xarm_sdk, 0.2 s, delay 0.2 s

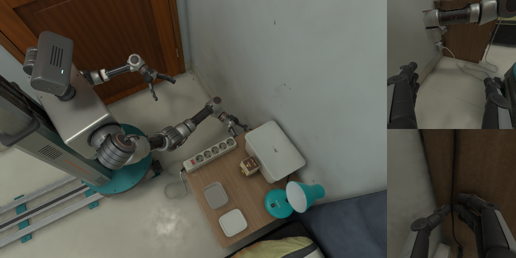R 638 -417 344, 12 -99 -9, -99 -12 0, 1, tips 0 -10 145, 23 20 146, 0 9 146, -23 20 146. L 461 98 390, 18 -89 -42, -98 -14 -12, 126, tips 0 76 145, 23 -74 147, 0 -74 147, -23 -74 147. Base. Camera 140 -690 1590, 22 36 -91, 78 -62 -5
right.set_servo_cartesian([637.9, -416.7, 343.9, 179.2, -84.9, -82.4])
right.set_gripper_position(8)
right.move_thumb(0.0, -9.9, 145.1)
right.move_index(23.0, 19.7, 146.3)
right.move_middle(0.0, 8.9, 146.4)
right.move_ring(-23.0, 20.1, 146.3)
left.set_servo_cartesian([460.7, 97.9, 389.7, -164.5, -63.9, -96.0])
left.set_gripper_position(850)
left.move_thumb(0.0, 75.8, 144.9)
left.move_index(23.0, -74.1, 146.5)
left.move_middle(0.0, -74.1, 146.5)
left.move_ring(-23.0, -74.1, 146.5)
base.move(0.0, 0.0, 0.0)

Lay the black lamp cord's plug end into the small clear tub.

right.set_servo_cartesian([638.6, -402.8, 360.4, 179.5, -84.2, -81.2])
right.set_gripper_position(0)
right.move_thumb(0.0, -7.8, 144.4)
right.move_index(23.0, 19.6, 146.3)
right.move_middle(0.0, 6.7, 145.6)
right.move_ring(-23.0, 20.0, 146.3)
base.move(-0.2, 0.0, 0.0)
